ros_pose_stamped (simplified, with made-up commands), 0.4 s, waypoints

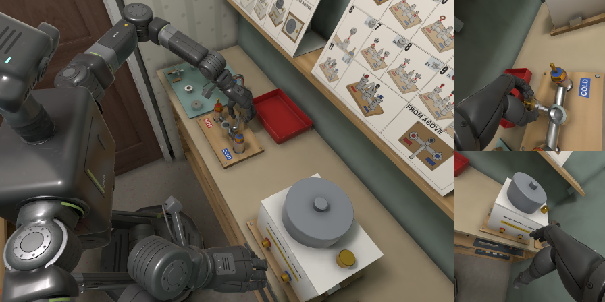R 362 -293 237, 0 0 -100, 100 0 0, 96, tips 15 -12 123, 21 106 124, 4 106 125, -13 107 122, -28 104 102. L 494 245 91, -1 0 -100, -87 49 1, 34, tips 15 -22 124, 23 -71 125, 6 -72 125, -10 -40 66, -22 -39 60. Base. Camera 347 -406 834, 8 56 -82, 99 -17 -2
right_pose: {position: {x: 0.3625, y: -0.2933, z: 0.2368}, orientation: {x: -0.707, y: -0.707, z: 0.000, w: 0.002}}
right_gripper: {position: 0.0960}
right_thumb: {thumb_x: 0.0149, thumb_y: -0.0121, thumb_z: 0.1231}
right_index: {index_x: 0.0211, index_y: 0.1057, index_z: 0.1242}
right_middle: {middle_x: 0.0040, middle_y: 0.1063, middle_z: 0.1253}
right_ring: {ring_x: -0.0125, ring_y: 0.1067, ring_z: 0.1216}
right_little: {little_x: -0.0282, little_y: 0.1044, little_z: 0.1022}
left_pose: {position: {x: 0.4935, y: 0.2450, z: 0.0914}, orientation: {x: 0.507, y: -0.862, z: -0.002, w: 0.003}}
left_gripper: {position: 0.0340}
left_thumb: {thumb_x: 0.0153, thumb_y: -0.0223, thumb_z: 0.1243}
left_index: {index_x: 0.0234, index_y: -0.0711, index_z: 0.1251}
left_middle: {middle_x: 0.0064, middle_y: -0.0715, middle_z: 0.1250}
left_ring: {ring_x: -0.0097, ring_y: -0.0403, ring_z: 0.0656}
left_little: {little_x: -0.0215, little_y: -0.0392, little_z: 0.0598}
base: {forward: 0.0000, left: 0.0000, turn_left: 0.000}

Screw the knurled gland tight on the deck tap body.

right_pose: {position: {x: 0.3623, y: -0.2932, z: 0.2367}, orientation: {x: -0.707, y: -0.707, z: 0.000, w: 0.003}}
right_thumb: {thumb_x: 0.0149, thumb_y: -0.0120, thumb_z: 0.1231}
left_pose: {position: {x: 0.4950, y: 0.2474, z: 0.0914}, orientation: {x: 0.790, y: -0.613, z: -0.003, w: 0.002}}
left_gripper: {position: 0.0256}
left_thumb: {thumb_x: 0.0154, thumb_y: -0.0273, thumb_z: 0.1243}
left_index: {index_x: 0.0234, index_y: -0.0671, index_z: 0.1251}
left_middle: {middle_x: 0.0064, middle_y: -0.0676, middle_z: 0.1250}
left_ring: {ring_x: -0.0097, ring_y: -0.0402, ring_z: 0.0653}
left_little: {little_x: -0.0209, little_y: -0.0390, little_z: 0.0593}
